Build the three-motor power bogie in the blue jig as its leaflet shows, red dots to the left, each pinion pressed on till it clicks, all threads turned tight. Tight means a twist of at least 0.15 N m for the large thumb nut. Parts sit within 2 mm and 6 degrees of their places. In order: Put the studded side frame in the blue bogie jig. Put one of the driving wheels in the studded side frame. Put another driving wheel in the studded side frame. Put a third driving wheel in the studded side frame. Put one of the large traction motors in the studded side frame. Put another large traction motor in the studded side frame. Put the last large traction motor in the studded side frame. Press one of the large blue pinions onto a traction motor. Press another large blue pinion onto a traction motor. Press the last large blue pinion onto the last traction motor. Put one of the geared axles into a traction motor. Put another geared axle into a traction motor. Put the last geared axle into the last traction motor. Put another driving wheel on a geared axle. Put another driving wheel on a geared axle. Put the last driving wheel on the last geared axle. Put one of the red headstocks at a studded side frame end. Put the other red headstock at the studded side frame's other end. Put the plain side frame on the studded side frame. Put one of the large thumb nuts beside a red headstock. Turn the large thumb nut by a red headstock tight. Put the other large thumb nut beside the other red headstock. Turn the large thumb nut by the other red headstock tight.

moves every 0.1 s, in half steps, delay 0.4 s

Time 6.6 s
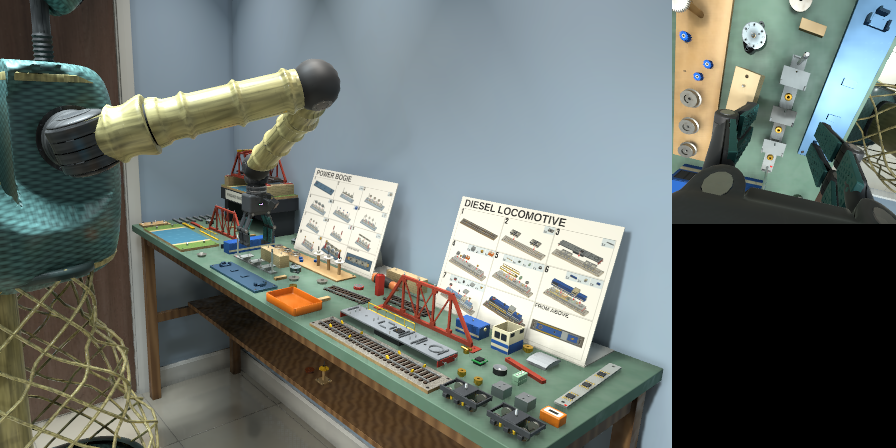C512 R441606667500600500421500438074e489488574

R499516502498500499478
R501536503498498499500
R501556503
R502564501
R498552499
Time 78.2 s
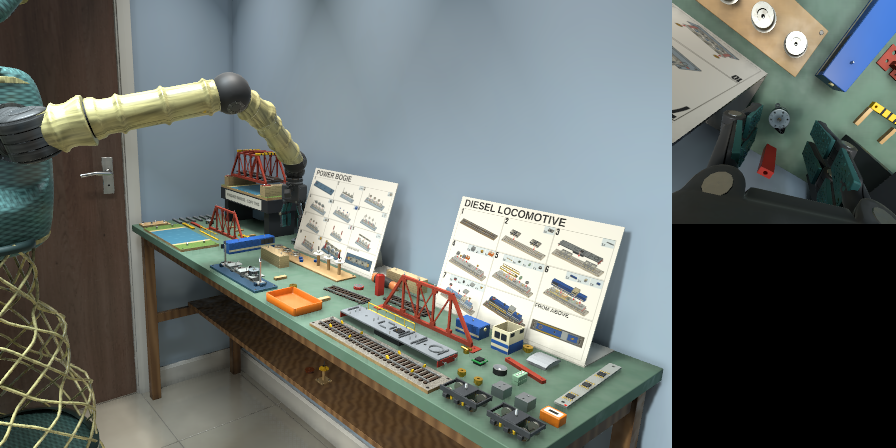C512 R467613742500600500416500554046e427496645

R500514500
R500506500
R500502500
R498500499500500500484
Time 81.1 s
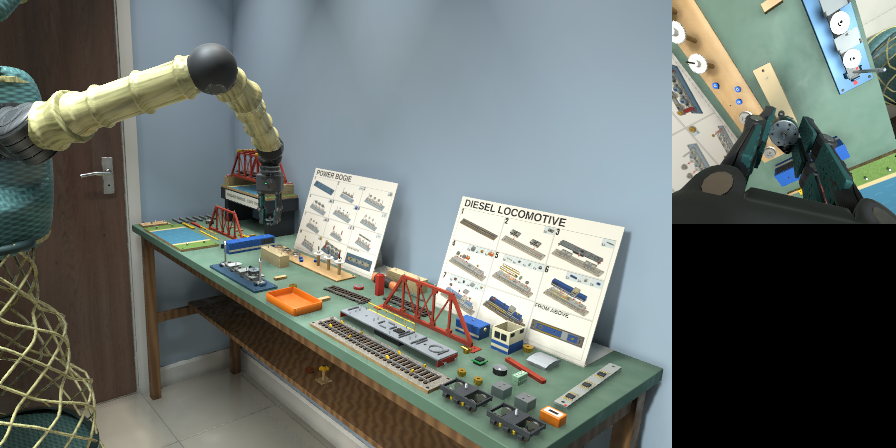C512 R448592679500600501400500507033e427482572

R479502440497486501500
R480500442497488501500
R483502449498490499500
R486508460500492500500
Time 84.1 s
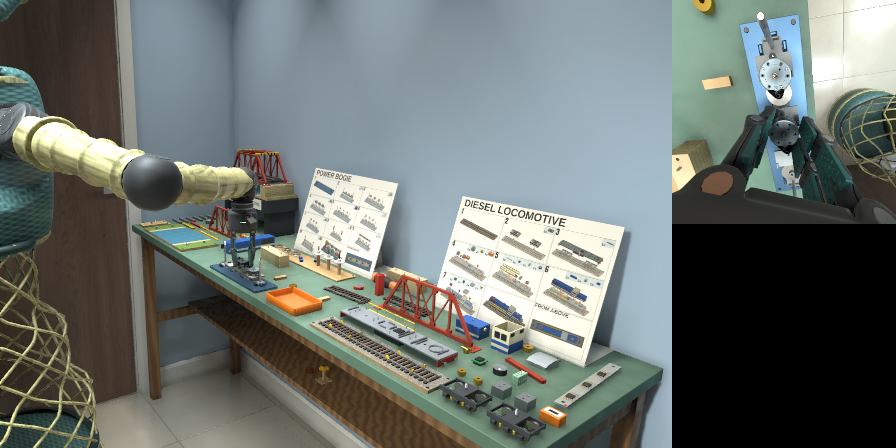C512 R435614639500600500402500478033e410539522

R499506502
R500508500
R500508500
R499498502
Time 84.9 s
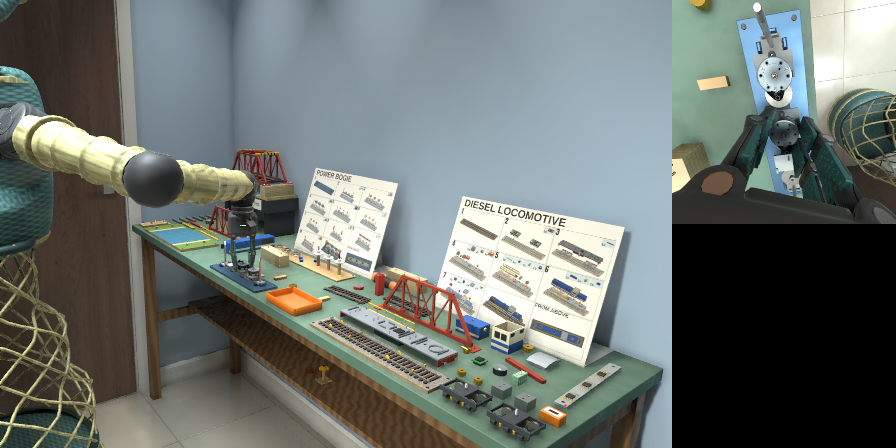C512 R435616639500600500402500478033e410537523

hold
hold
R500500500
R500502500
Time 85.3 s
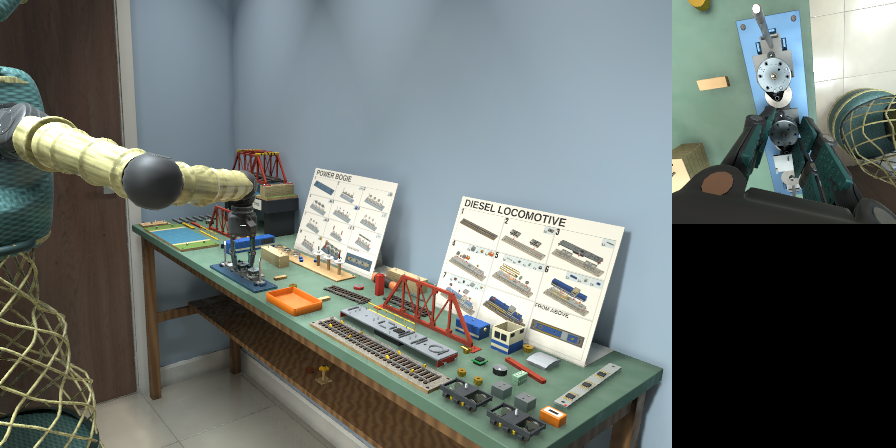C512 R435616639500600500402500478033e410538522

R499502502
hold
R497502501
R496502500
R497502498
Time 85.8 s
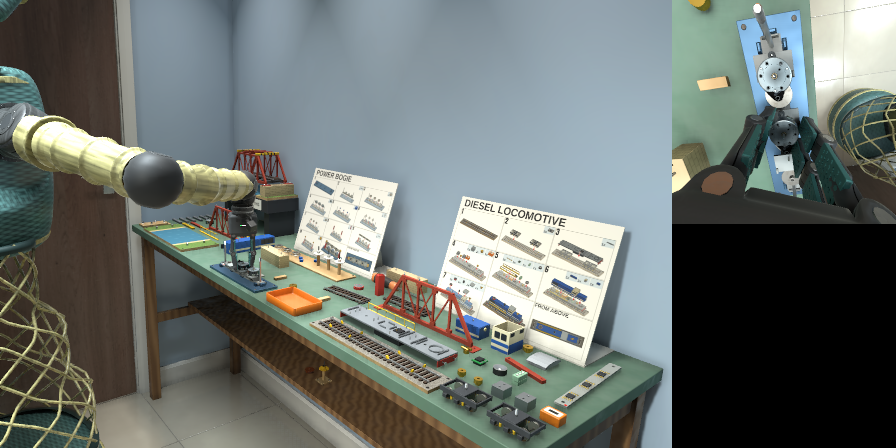C512 R435616639500600500402500478033e410537523

R499502497
R501502498
hold
R502502501
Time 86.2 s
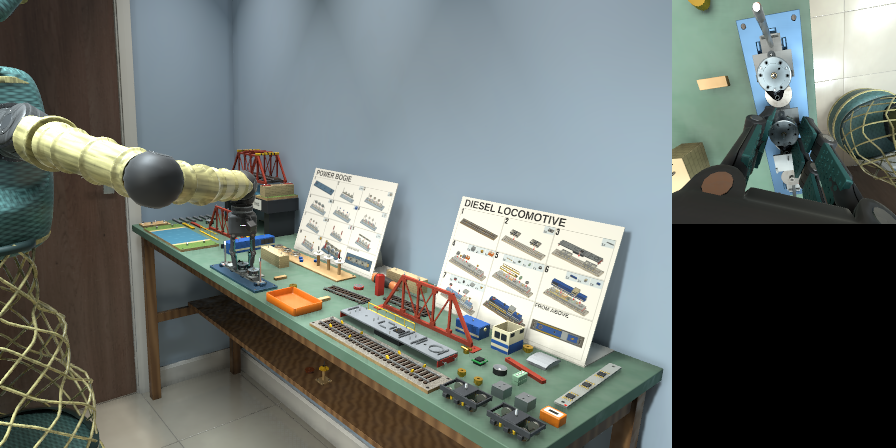C512 R435616639500600500402500478033e410538522

R501502503
hold
R497502501
hold
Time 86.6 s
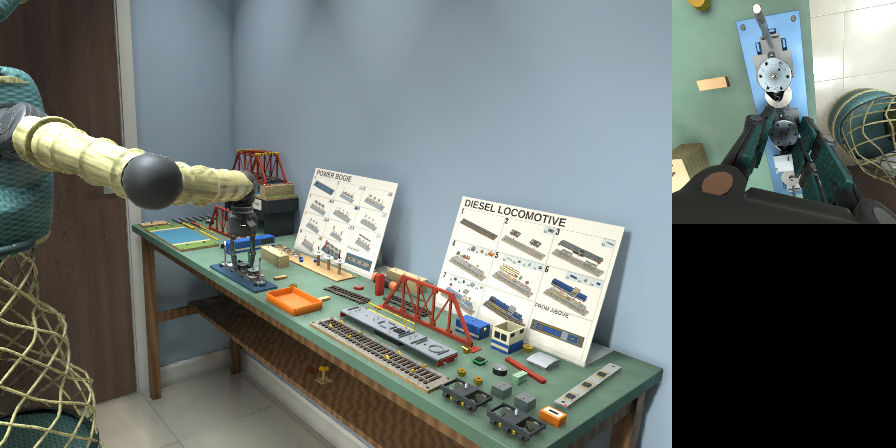C512 R435616638500600500402500478033e410538522

hold
R498498499
R498494499
hold
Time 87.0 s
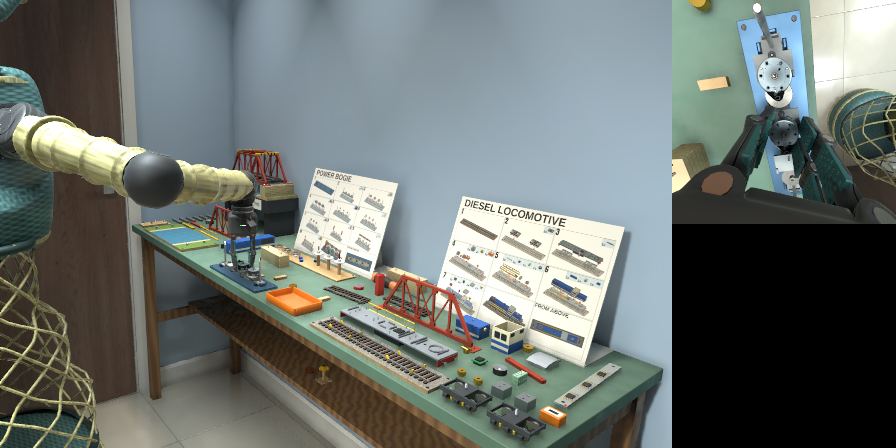C512 R435616639500600500402500478033e410538522

R499496502
hold
hold
hold
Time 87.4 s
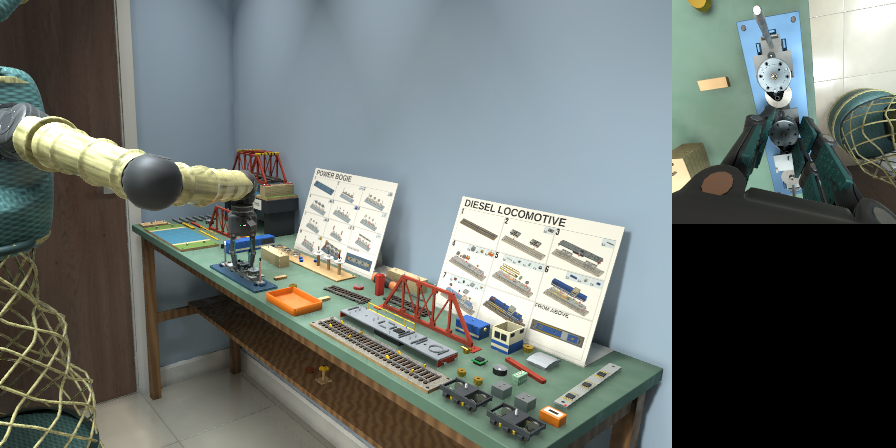C512 R435615638500600500402500478033e410539522

hold
R499502502
R499504502
R500504500
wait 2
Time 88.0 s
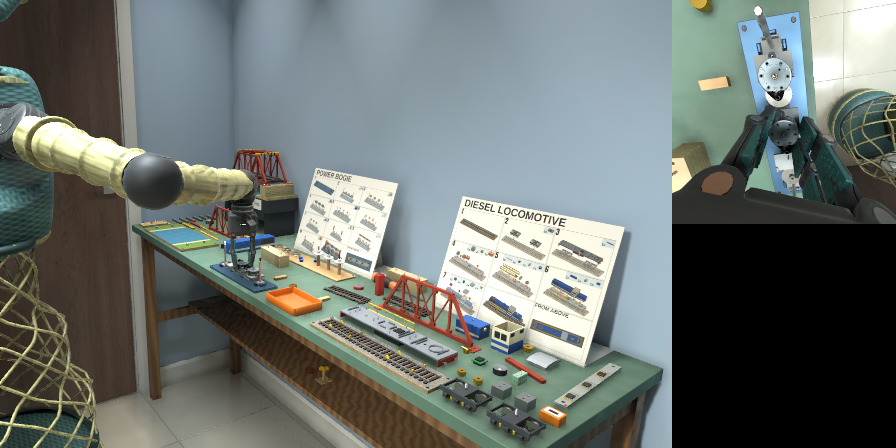C512 R435615639500600500402500478033e410538522

R497502501500498500510
hold
hold
R500502500
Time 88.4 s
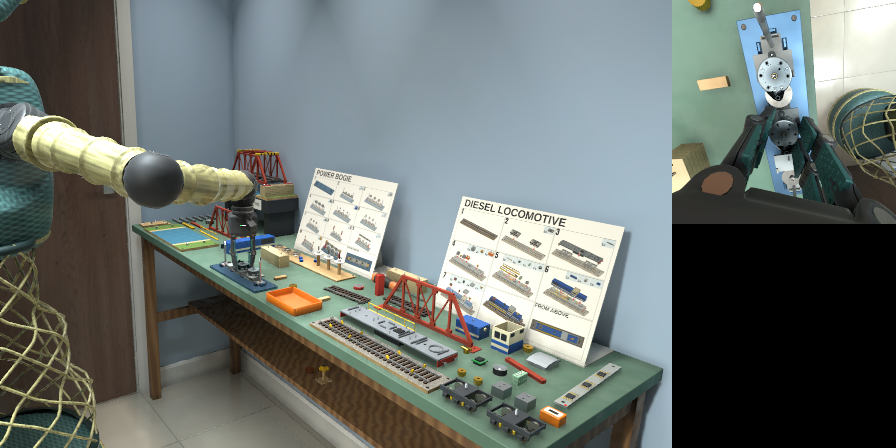C512 R435616639500600500402500478033e410538522

hold
hold
R497490501
R497474501
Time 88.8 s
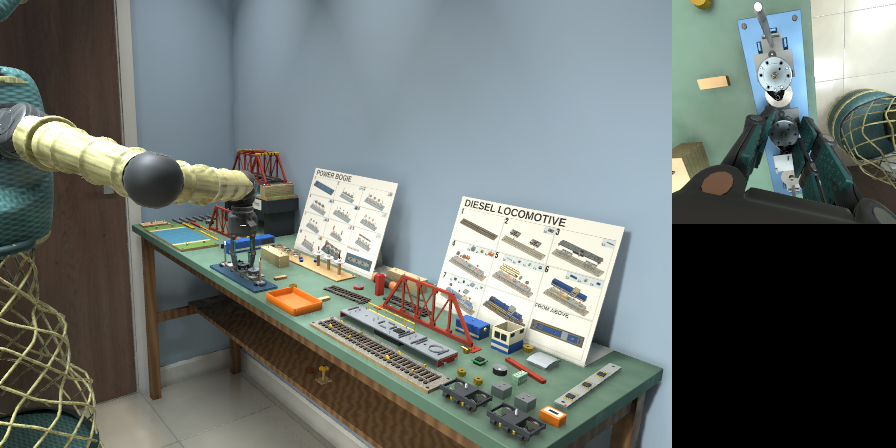C512 R435616639500600500403500478043e410538523

R499448502
R499418502
R490410513500500500521
R478422534
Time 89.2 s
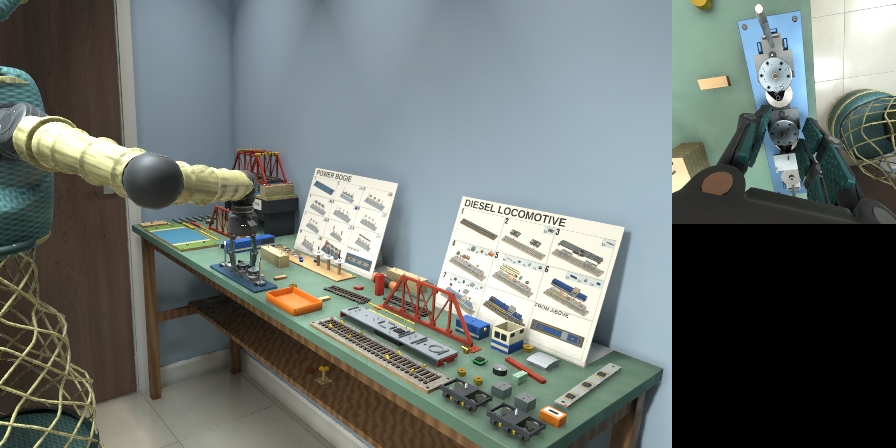C512 R435614639500600500403500477043e410539522

R468448551
R463476560497500501500
R460492562e545380567
R458496568e540388578
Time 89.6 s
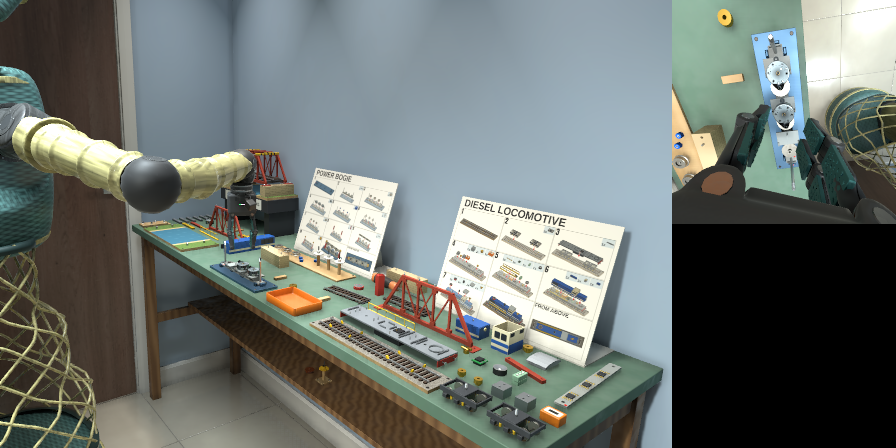C512 R433596642500600501403500478065e411536523

R453500577
R450500582
R445498588
R440498597
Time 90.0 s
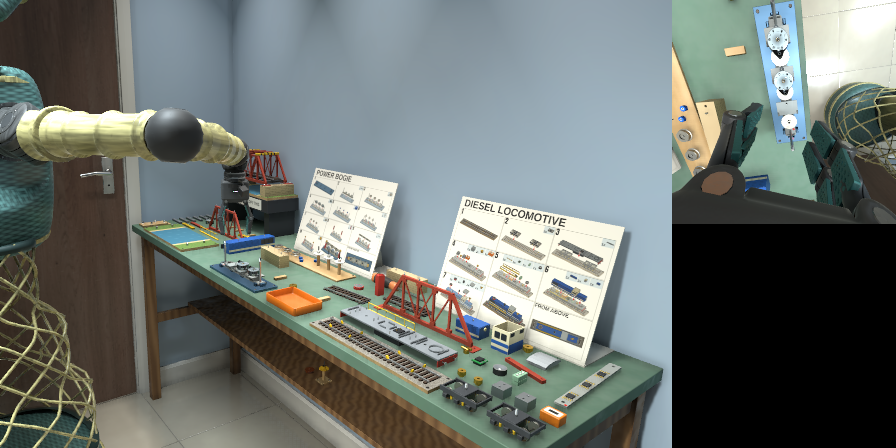C512 R425593655500600499403500478064e421510538

R439498603
R437500607e514446640
R437500607e508460638
R437500607e500466636
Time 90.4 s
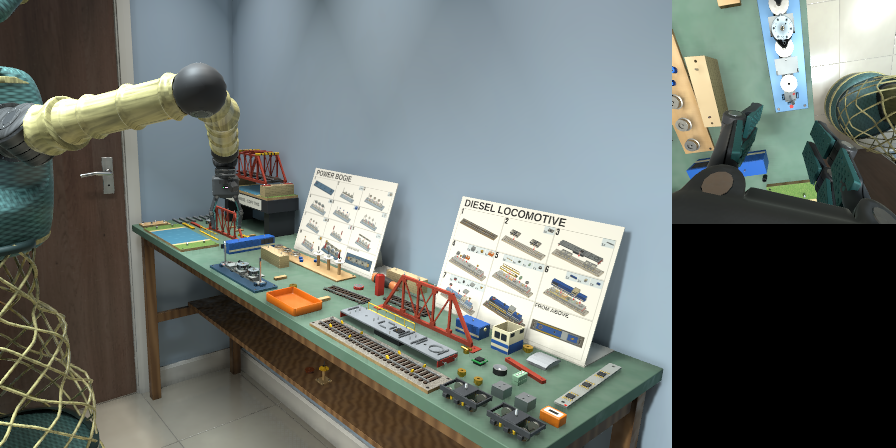C512 R412593677500600499403500477064e427488565

R434498607e493474637
R435498610
R436500608
R436500608
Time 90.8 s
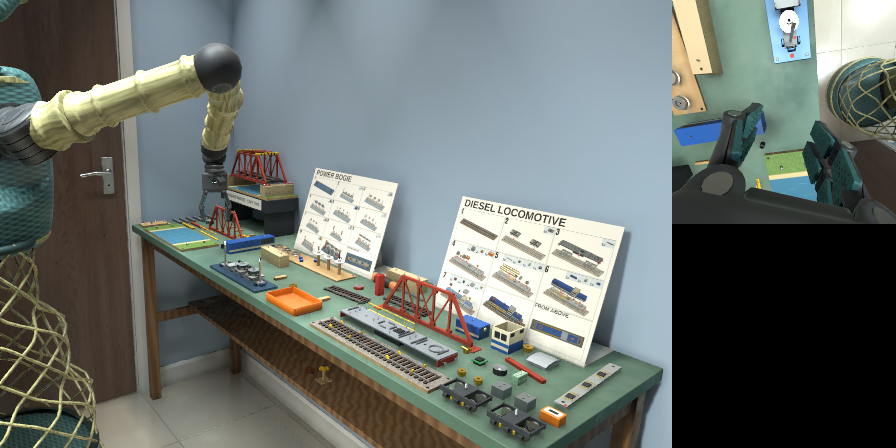C512 R398593701500600499403500477064e429477596

R436500608
R436500608
R436500608
R436500608
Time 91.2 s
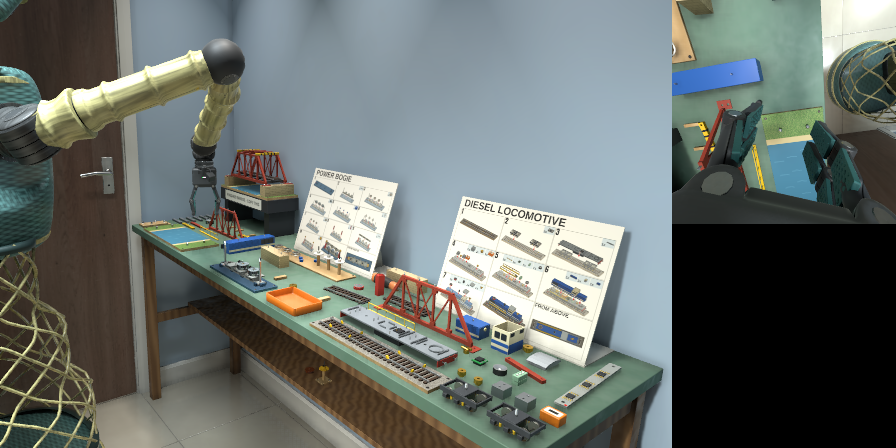C512 R384593724500600499403500477064e425473625

R436500608
R436498608
R436500608
R438500608
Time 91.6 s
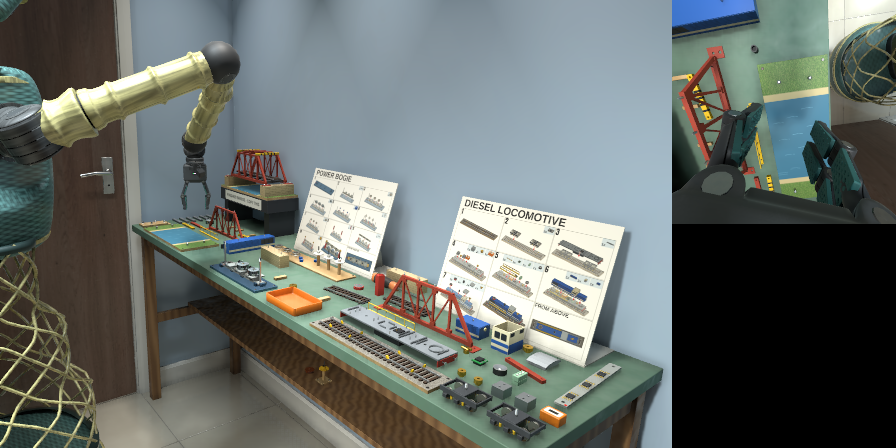C512 R372593744500600499403500477064e417473651

R438500608
R439498610
R457500611
R485500614503498499500
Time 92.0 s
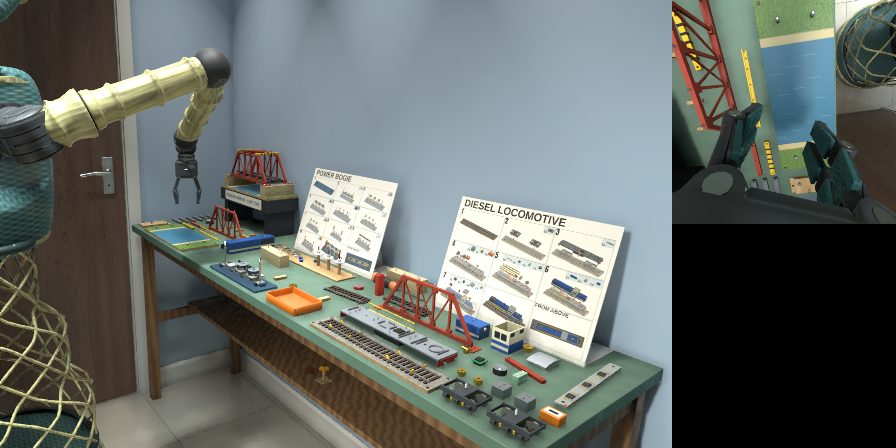C512 R358593768500600499403499477064e405477673

R523500608503490499500
R562500598503482499500
R582506582503482499500
R581512567503484499500
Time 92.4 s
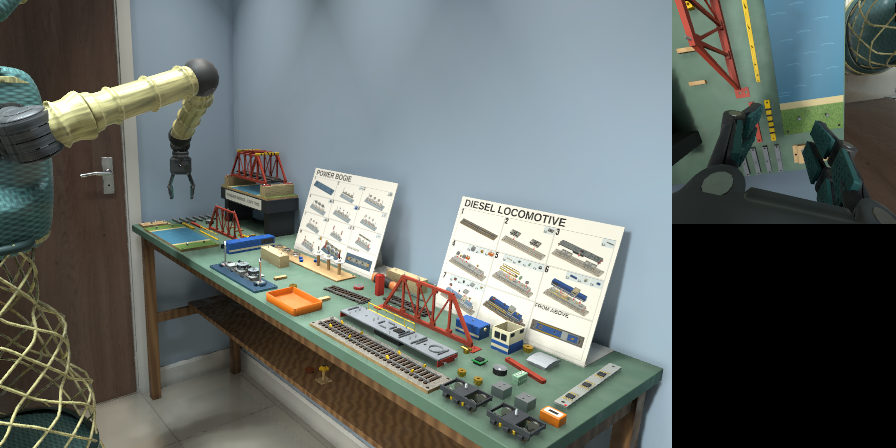C512 R349593792500600499403499477064e392484691

R561534547501488498500
R536562525501494498500
R517568510
R510554503
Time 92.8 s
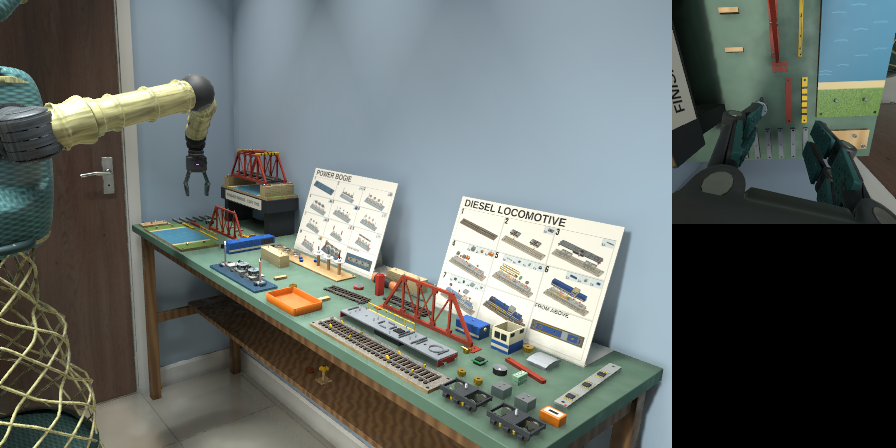C512 R365595812499600500407499464064e388496699

R503530499
R500512500
hold
hold
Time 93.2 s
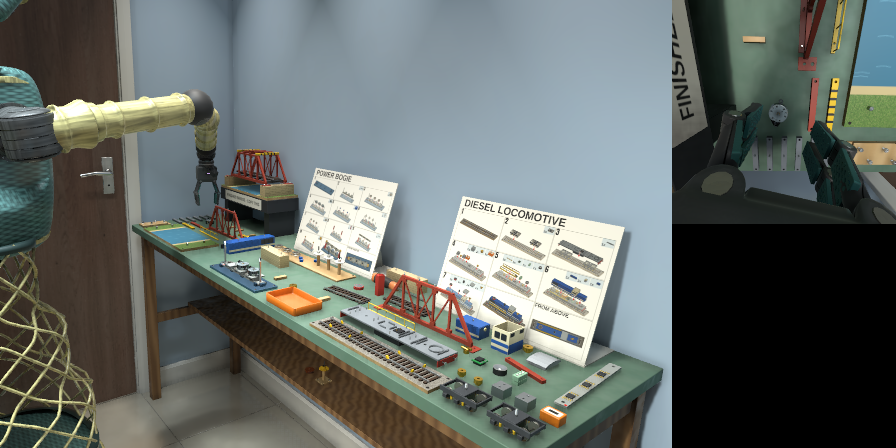C512 R368607814500600500407499462064e387506703

hold
R507514504500494500478
R511534509500488500500
R508556507500490500500
R501568503
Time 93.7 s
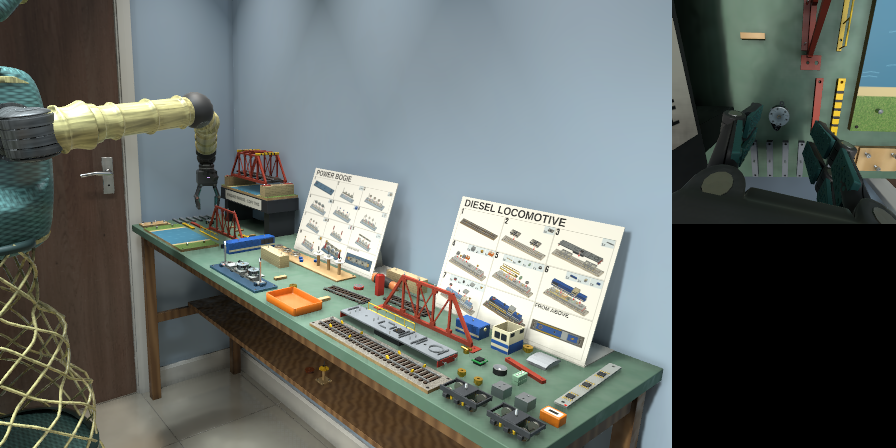C512 R368608814500600500407500462064e387507703

R498556499
R500532500
R502512501
R500506500
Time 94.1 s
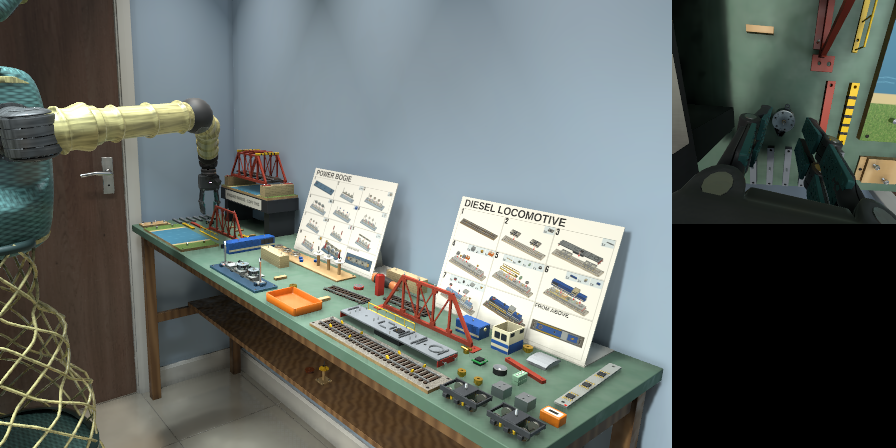C512 R370617815500600500410500456042e385516705

hold
hold
R498500499500500500484
hold
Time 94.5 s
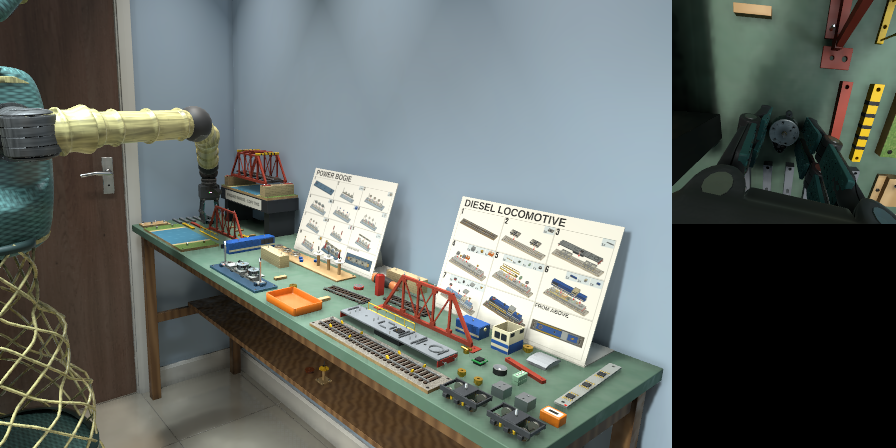C512 R369624815500600500410500456042e385519705

hold
hold
hold
hold
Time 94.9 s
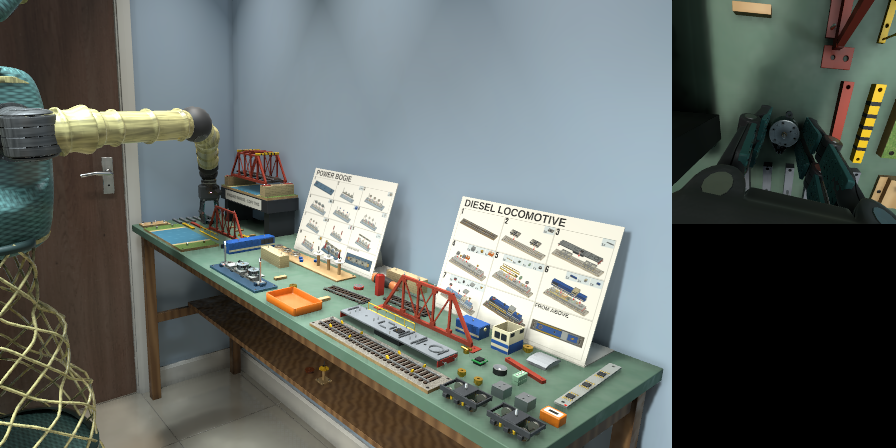C512 R369624815500600500410500456034e385519705

R500482500500500500490
R500460500
R500424500
R499398497
R492388493e507426483
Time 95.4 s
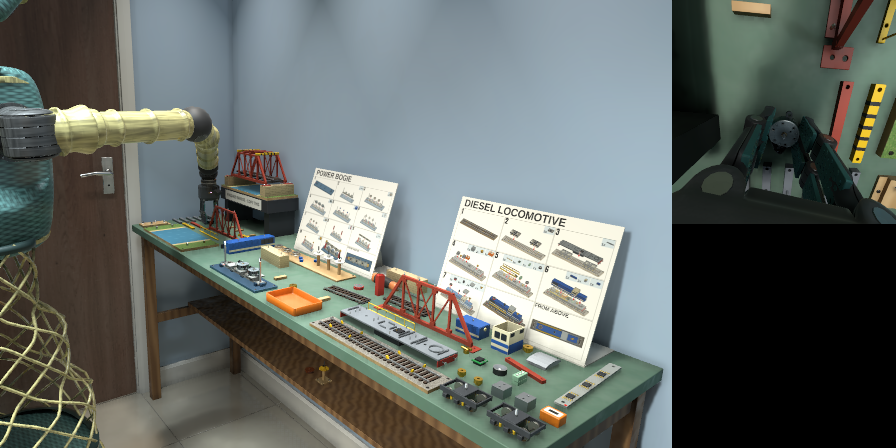C512 R369623815500600500410500456033e385518705

R483396486e505426482
R459422467
R434454446499498502500
R420482426499496502500
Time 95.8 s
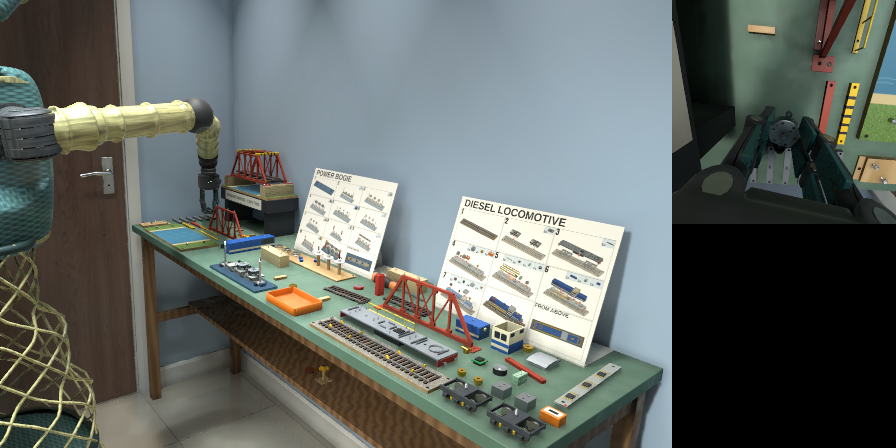C512 R369606815500600500410500456033e387505702

R424494412
R453500397497496501500
R488502385497496501500
R526502383499496502500
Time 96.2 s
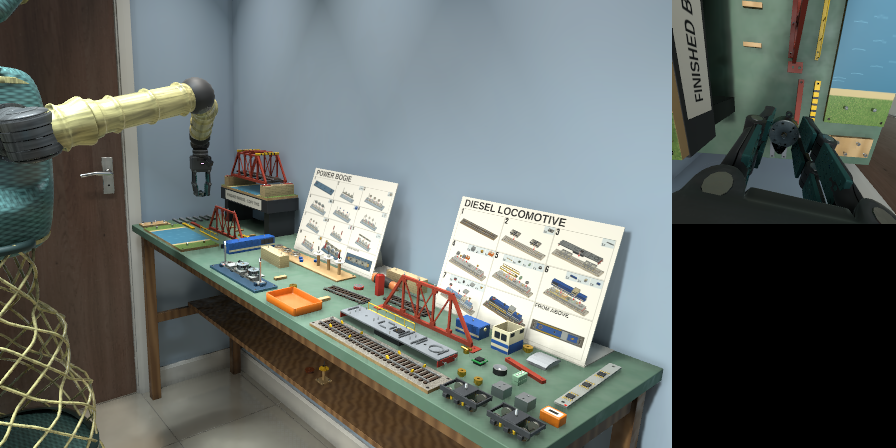C512 R359592806500600501410500456033e391492696

R550500385499496502500
R560500387497496501500
R562500388497496501500
R564502389497496501500
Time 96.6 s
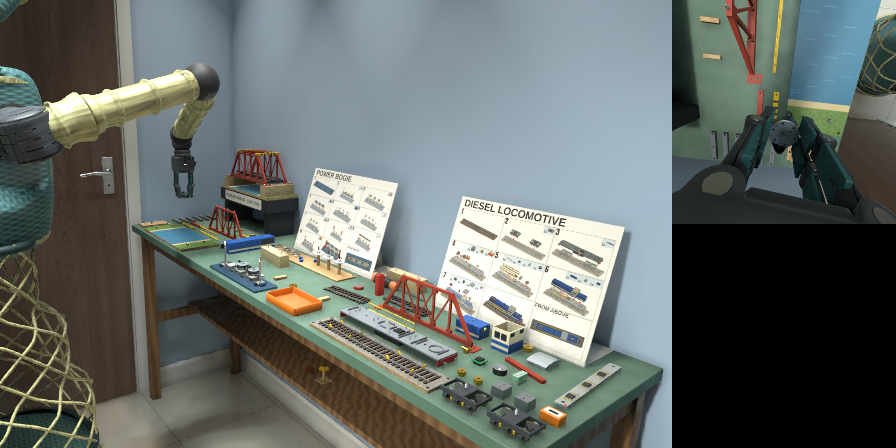C512 R351592783501600501412501453033e401482682

R564502389497494501500
R562502388
R562500388500496500500
R562500388500494500500
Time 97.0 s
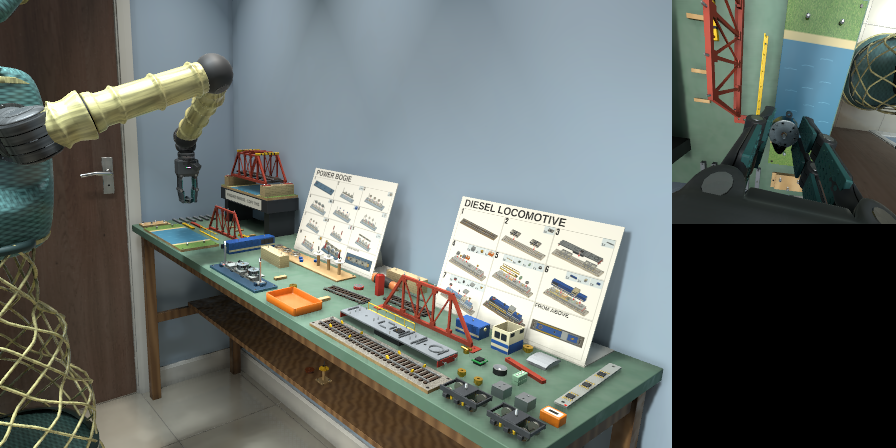C512 R364592759500600501413500450033e414478660

R563500391
R564502389497496501500
R564502389498494499500
R564502389498496499500
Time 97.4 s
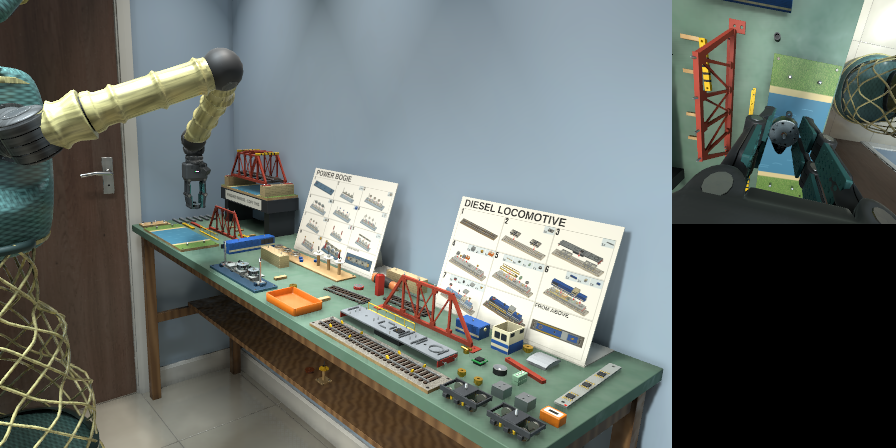C512 R380592732500600501416500447033e424477634

R562502388498496499500
R561502390498496499500
R563500391498496499500
R564500389497496501500
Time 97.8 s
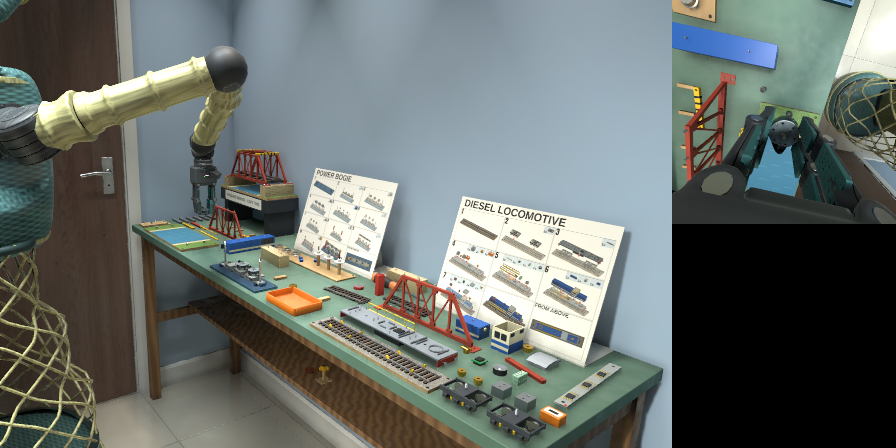C512 R394592708500600501417500444033e430480605

R561502390496496500500
R559502393497496498500
R559502398498496499500
R555508405498496499500
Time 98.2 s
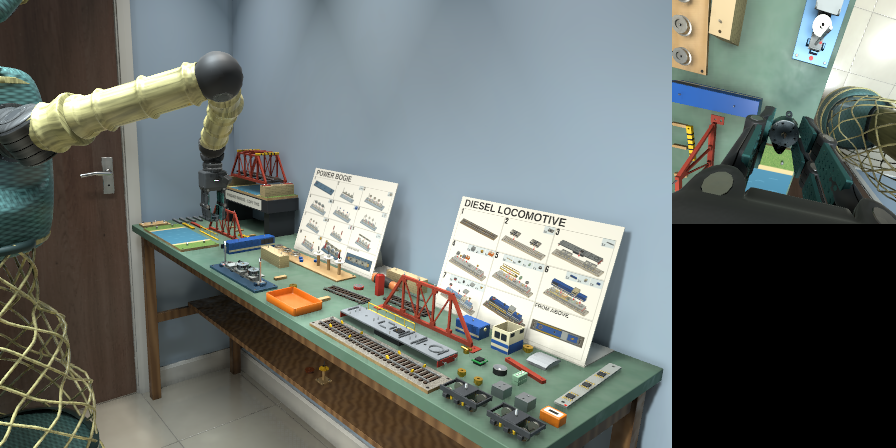C512 R407592684499600501419500441033e430489573

R551516412
R537532436
R521548464
R509558484
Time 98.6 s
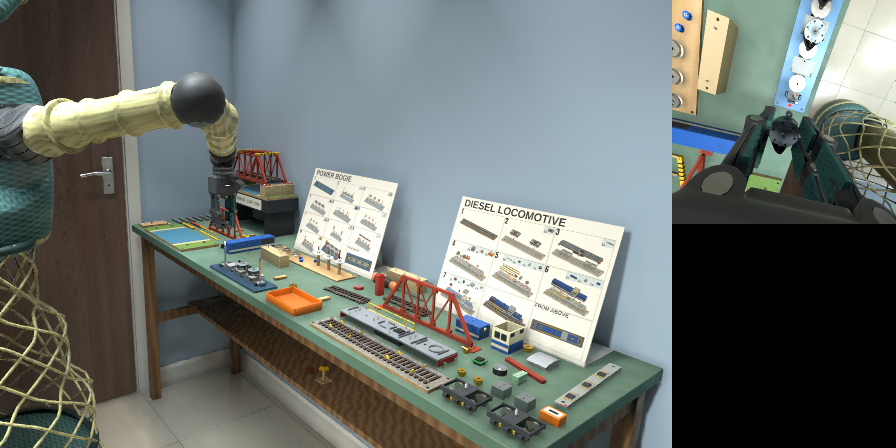C512 R420592661499600501421500439033e423506544

R502560497
R497552501
R497542501
R500524500
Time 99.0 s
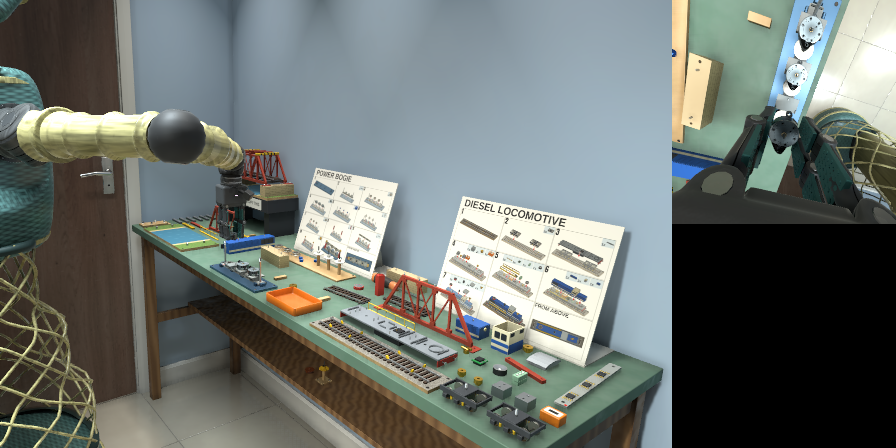C512 R425600652499600500421500439033e419517535

hold
hold
hold
hold
